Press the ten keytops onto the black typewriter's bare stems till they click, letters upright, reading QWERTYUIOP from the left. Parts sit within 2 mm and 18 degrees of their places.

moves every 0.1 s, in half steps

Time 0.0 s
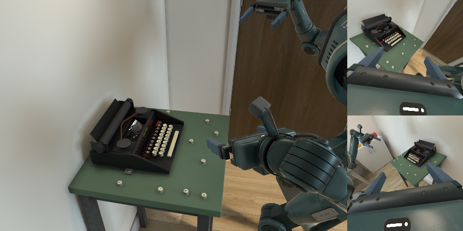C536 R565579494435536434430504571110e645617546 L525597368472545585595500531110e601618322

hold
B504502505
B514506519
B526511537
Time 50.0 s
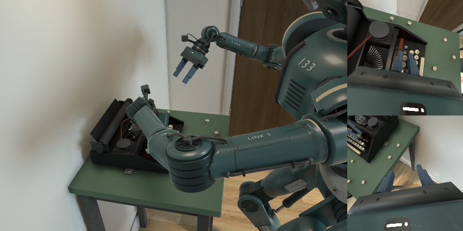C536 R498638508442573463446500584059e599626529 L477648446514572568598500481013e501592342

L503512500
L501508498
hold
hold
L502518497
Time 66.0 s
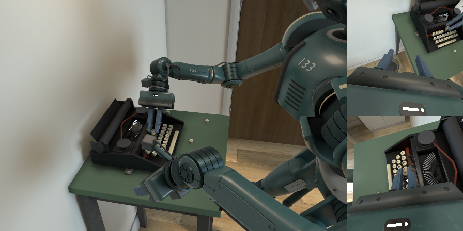C536 R475644429487572432402500520013e547628496 L477627362449571549569500572060e553582279

hold
hold
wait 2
R502508501
R502516501
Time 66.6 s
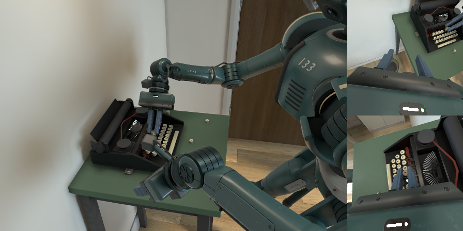C536 R476645429486572432402501520013e548629496 L477627362449571549569500572060e553582279

R502518501
R500514500
R500512500
R502512501
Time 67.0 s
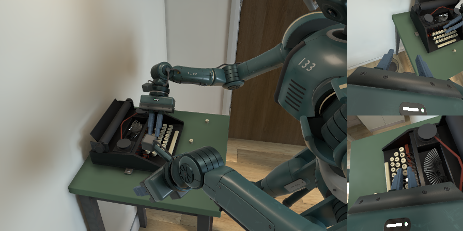C536 R476648429486572432402501520013e548630496 L477627362449571549569500572060e553582279

hold
hold
R503518502e507510495
R505530504
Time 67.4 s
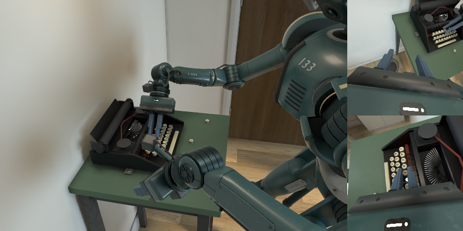C536 R476648429486571431402500520013e549631496 L477627362449571549569500572060e553582279

R506540505
R508548506
R508550506
hold
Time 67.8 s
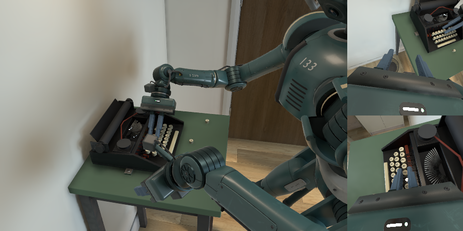C536 R476649429484569429402498521013e550632496 L477627362449571549569500572060e553582279

hold
R505524504
R502504501511500493510
R500500500507500495508
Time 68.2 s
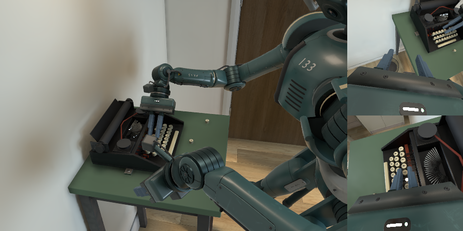C536 R475649429485571431402500521018e549631496 L477627362449571549569500572060e553583279

hold
R503498500
hold
hold
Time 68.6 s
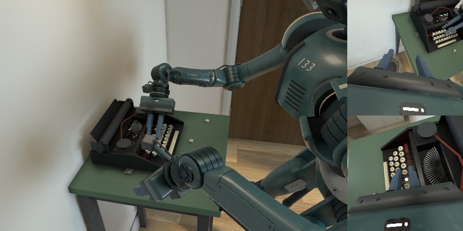C536 R475649429486572432402500521020e549631496 L477627362449571549569500572060e553582279

R503472500
R509450502504494501507
R535460523518468512500
R564488545534438525500
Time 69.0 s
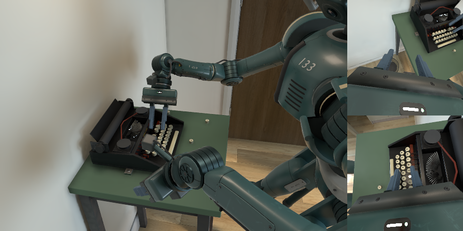C536 R481642432491577437400492504027e547627498 L477627362449571549569500572060e553582279

R579506558540422527500e507476539
R585512560538416523500
R585514560532414518500e510468546
R584514562528412512500e510446559
